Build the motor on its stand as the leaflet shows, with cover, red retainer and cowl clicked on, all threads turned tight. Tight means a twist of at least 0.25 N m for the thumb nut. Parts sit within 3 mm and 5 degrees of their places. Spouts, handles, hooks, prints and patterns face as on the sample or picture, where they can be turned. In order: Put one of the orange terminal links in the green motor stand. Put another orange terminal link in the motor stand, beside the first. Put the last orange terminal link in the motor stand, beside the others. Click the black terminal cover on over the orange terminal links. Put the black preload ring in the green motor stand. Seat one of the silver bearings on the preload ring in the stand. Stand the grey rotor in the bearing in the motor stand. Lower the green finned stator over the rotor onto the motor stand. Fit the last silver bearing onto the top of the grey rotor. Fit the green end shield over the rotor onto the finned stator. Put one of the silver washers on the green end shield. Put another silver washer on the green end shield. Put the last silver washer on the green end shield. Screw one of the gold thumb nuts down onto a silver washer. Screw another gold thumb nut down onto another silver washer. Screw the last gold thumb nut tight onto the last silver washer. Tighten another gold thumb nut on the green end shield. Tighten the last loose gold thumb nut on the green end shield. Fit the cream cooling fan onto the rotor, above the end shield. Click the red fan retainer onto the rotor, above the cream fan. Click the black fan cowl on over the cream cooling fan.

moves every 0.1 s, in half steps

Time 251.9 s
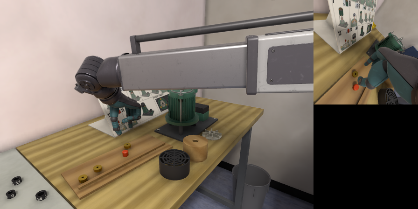C519 R469574401500600500555500583021t515519622i515573623m507536586r491531578l482532570e481521368

R500502503t500503500i500498500m500500501l500500501
Rt500508499i500494499m500499498r500500498l501500499
Rt500502500i500501500m500500501r499500500l501500501
R502504501
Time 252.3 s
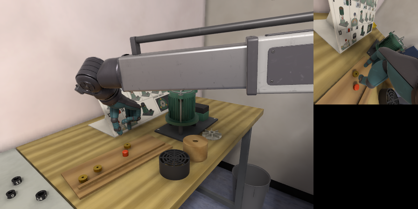C519 R469574402500600500555500583012t515525622i516568623m506535585r491531577l482532569e481522368

R502518501498500499500r500500501
R502536501
R503556502
R503566502500498500500
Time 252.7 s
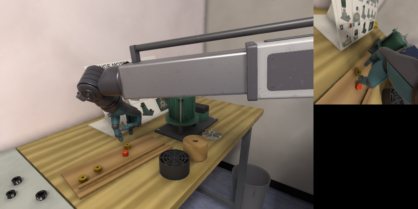C519 R470581401500600500555500583016t515523622i516572623m506536587r491531579l482532571e481528369

R500554503
R499530502
R502512501
R502502501
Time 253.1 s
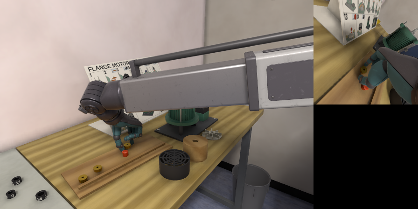C519 R470589402500600500554500584016t515523622i516572623m506536587r491531579l482532571e481535368

hold
hold
Rt500504500i500497500
Rt500506500i500495500
Ri500495500
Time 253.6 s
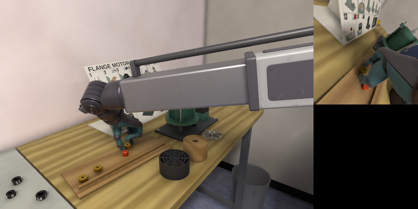C519 R470589402500600500554500584010t515527622i516568623m506536587r491531579l482532571e481535369

Rt500505500i500494500
Rt499504500i500495499
Rt499504500i500495499
Rt500504498m500500499r500500499
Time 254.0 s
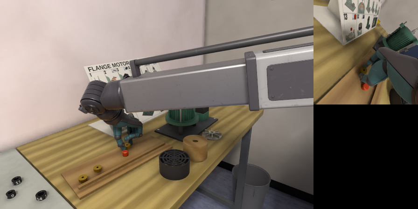C519 R470589402500600500554500584006t515530623i515565622m506536587r491531579l482532571e481534369

Rt501508497i501492499m500499497r500499496l501500498
Rt502512496i502488498m500498496l502499496
Rm500498496r500499496
Rt502512496i502487497m501498496r500499496l502499496
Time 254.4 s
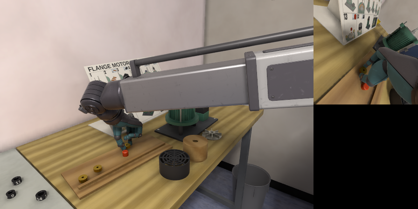C519 R470589402500600500554500584004t515530622i516563622m506534583r492530575l483531567e481535369

Rt501513496i501489498m501498496r500499496l501499496
Rm500499496r500499496l501499496
Rm500499496r500499496l501500496
Rm500499496r500499496l501500497
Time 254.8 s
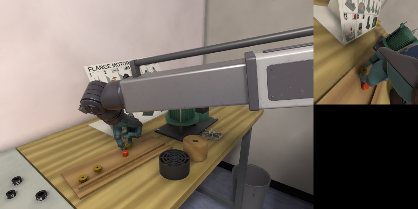C519 R470589402500600500554500584003t515530622i516563622m507533578r492529570l484530561e481535369

R500496503m500499496r500499496l501500498
R503490502m500499496r500499496l500500498
R513474510500496500500
R528454519500488500500m500500497r500500496l500501499
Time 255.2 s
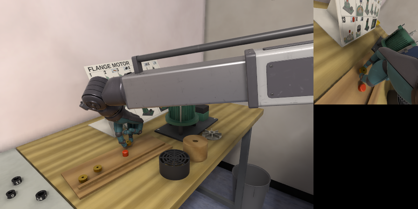C519 R471585403500600500552500585002t515530622i516563622m507532573r492528567l483530558e482532369

R544438528500480500500
R558428536500474500500
R567424541500472500500m500501498r500501497l501501499
R567422543500470500500
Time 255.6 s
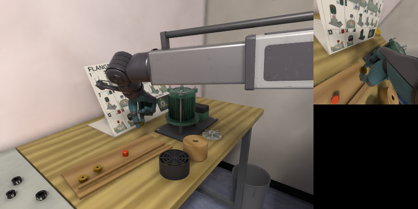C519 R484570410500600499535500594003t515530622i516563622m507532571r492529565l483531557e498520372

R567424543500470500500
R567424543502470501500
R567422543502470501500
R567422543500470500500
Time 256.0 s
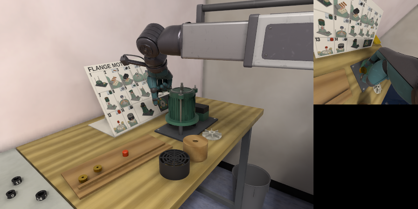C519 R498553419500600500514500599003t515530622i516563622m507533570r492529564l483531556e517506378

R567424543500470500500
R569424542500470500500
R570426543500470500500
R569434545502472501500
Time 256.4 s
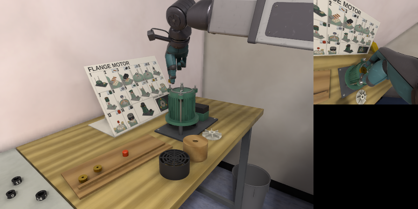C519 R513537428500600499492501600003t515530622i516563622m507533570r492529564l483531556e536492385

R571458546502472501500
R572492547500470500500
R574522548501470498500
R569542545501474498500
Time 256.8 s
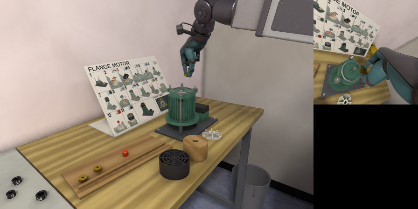C519 R528537438500600500471500596003t515530622i516563622m507533570r492529564l483531556e554490393

R555542534500480500500
R536532522500488500500
R519518512500494500500
hold
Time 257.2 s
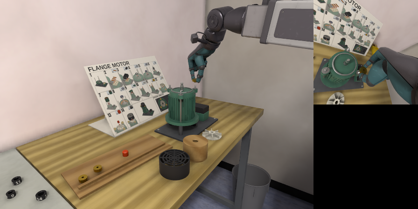C519 R535543441500600500463500593003t515530622i516563622m507533570r492529564l483531556e563495397

hold
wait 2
R499502502
R498504503
R498506503501500498500
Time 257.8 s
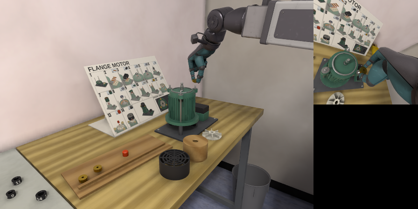C519 R535543442500600500463500593003t515530622i516563622m507533570r492529564l483531556e563496398

R498506503
R499508502
R499510502
R499510502
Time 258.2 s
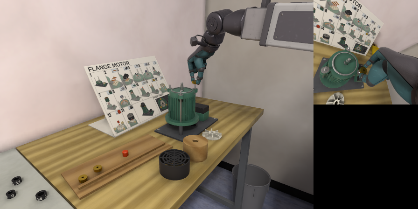C519 R534545442501600500463500593003t515530622i516563622m507533570r492529564l483531556e563497398

R499510502
R500510500
R500510500
R499512502
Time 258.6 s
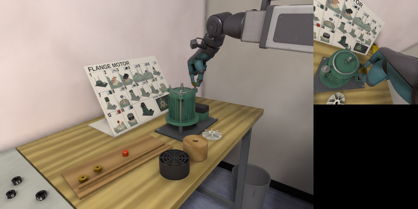C519 R534547442501600500463500593003t515530622i516563622m507533570r492529564l483531556e563499397

R500512503
R500510503t502513496
hold
R499500502
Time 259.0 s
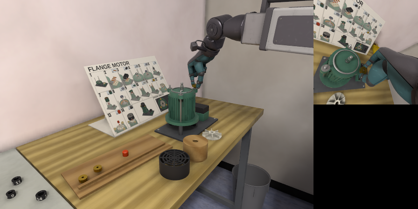C519 R535548442501600500463500593003t515530622i516563622m507533570r492529564l483531556e563500397

hold
hold
hold
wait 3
R499504502500506500500
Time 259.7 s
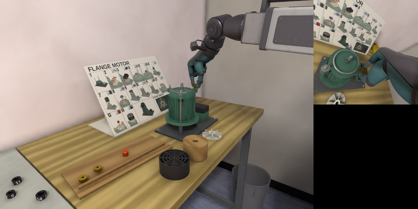C519 R535548442501600500463500593003t515530622i516563622m507533570r492529564l483531556e563500397

R499504502500544500500
R499504502498584499500
R498502503500604500500
R496502502501602498500t502510497i501492499
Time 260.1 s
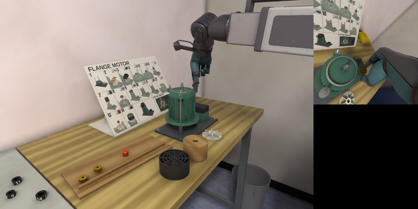C519 R535548442500600499520501598003t514529622i516563622m507533570r492529564l483531556e552500396

R495500496501566498500t501504499i500498500r500500499
R493498492498526499500t501500500i500501500r500500501
R494498488494504501500t501499500r499500500
R492496487t501498500i500499500r500500499
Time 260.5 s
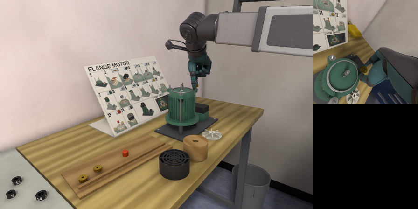C519 R534548440499600498539502592007t515529622i515569623m507533570r492529565l484531556e544499397

Rt500498500i500497500r500500499
R495500494499500502500t500496500i500497500
Rt500496500i500498500m500500504r500500503l500499504
Rm500501506r499501507l499500505
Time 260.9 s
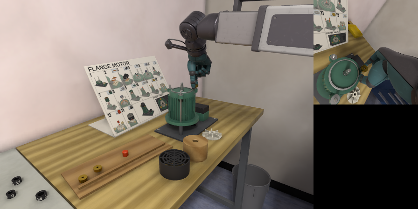C519 R533547439499600498539503592013t515526622i515573623m507533572r493529567l483531558e544499396

Rt500499500i500495499m500502511r499501505l499500509
R501500496m500501506r499500503l500500505
R506500492i501493499r500501503l500500506
R509500492i501492499m499501503r500501503l500500505
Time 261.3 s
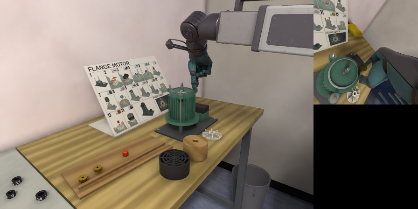C519 R534547439499600498539503592014t515525622i515574623m507534580r492530573l482531565e545499395

R507500490i501491499r500501503
R506500489i501491499m500501503r500501503l500501502
R504500488i501491499m500501503r500501503l500501502
R501500486i501490499m500501503
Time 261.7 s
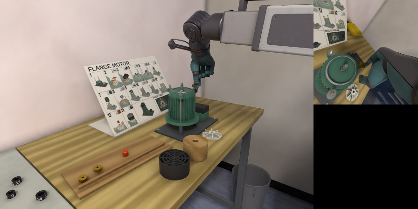C519 R536547437499600498539503592014t515525622i515572623m506535584r492531577l482531569e547499394

R497500488m500501503l500501502
R491500488i501491499
R488500489
R486500492
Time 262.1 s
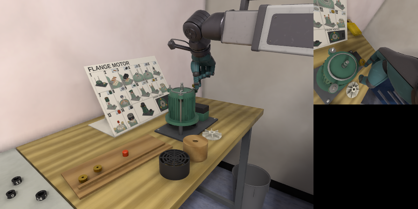C519 R535547434499600497540503592012t515525622i515568622m507536586r492532578l482532570e546499391

R484500495i501493500
R484500498
R482500501i500499500
R482500504i500501500
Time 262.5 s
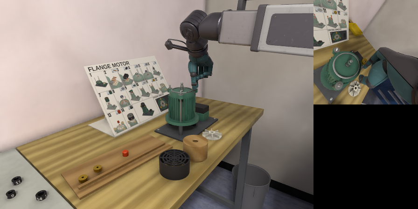C519 R533547433499600497539503592009t515525622i516562622m507536586r492532578l482532570e544499391

R484500505i500504501
R485500506i499506501
R488500509i499507501
R490500510i499508501
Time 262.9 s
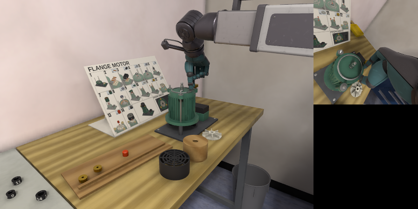C519 R530547434499600497539503592010t515525622i516563622m507536586r492532578l482532570e542499392

R492502511i499509501
R493502512i499510501
R495502514i499511501
R498500516i499513501
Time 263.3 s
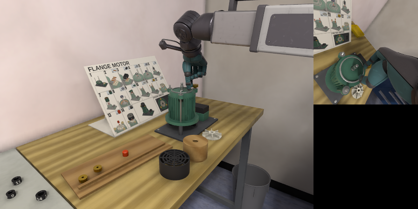C519 R528547436499600497539503592010t515525622i516564622m507536586r492532578l482532570e540499393

R501500516i499514501
R504502515i499514500
R506502515
R510500513i498508500
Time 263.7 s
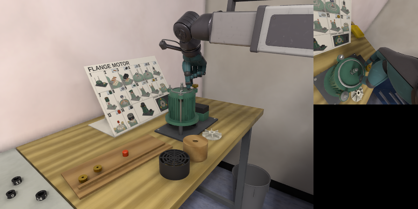C519 R529548439499600497539503592016t515525622i515577623m507536586r492532578l482532570e540499396

R511500508
R511500506i500496500
R510500503i500492500
R512500501
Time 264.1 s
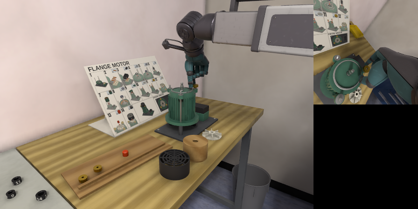C519 R531547439499600497539503592016t515525622i515575623m507536587r492532578l482532570e542499396

R511500498i500494500
R512500497i500494499
R512500494i500493499
R510500493
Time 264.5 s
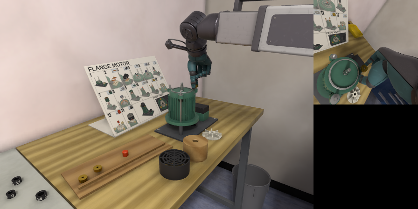C519 R534548439499600498539503592015t515525622i515574623m507536587r492532578l482532570e545499396

R509500492i500492499
R507500490i501492499
R507500488i501491499
R504500488
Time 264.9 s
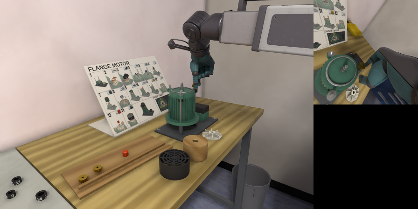C519 R536547437499600498539503592014t515525622i515571623m507536587r492532578l482532570e546499394

R500500487i501491499
R495500486
R492500487i501492500
R490502490
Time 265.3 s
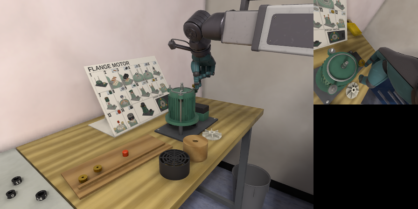C519 R536547435499600498539503592013t515525622i515569623m507536587r492532578l482532570e547499392

R486502492
R484502495
R484500498
R482500501i501500500
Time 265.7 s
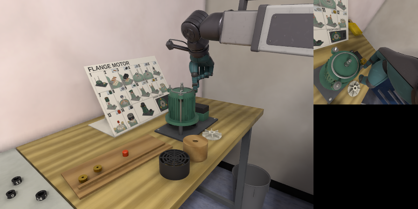C519 R534548433499600497540503592009t515525622i516563622m507536587r492532578l482532570e545499391

R482500504i500502500
R484500505i500505500
R487500508i500507501
R488502509i500508501
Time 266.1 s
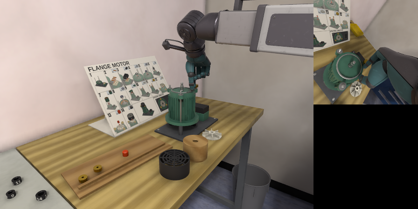C519 R531548434499600497539503592010t515525622i516563622m507536587r492532578l482532570e543499391

R487502510i499509500
R489500512i499510500
R492500514i499511500
R496500515i499512501
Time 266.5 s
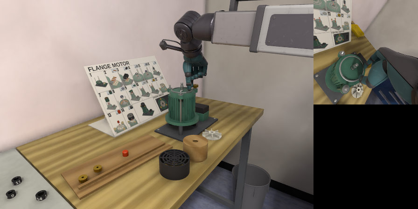C519 R529548435499600497539503592010t515525622i516564621m507536587r492532578l482532570e541499393

R498500516i499513502
R501500516i498514502
R502502517i498513501
R506502515i498510500
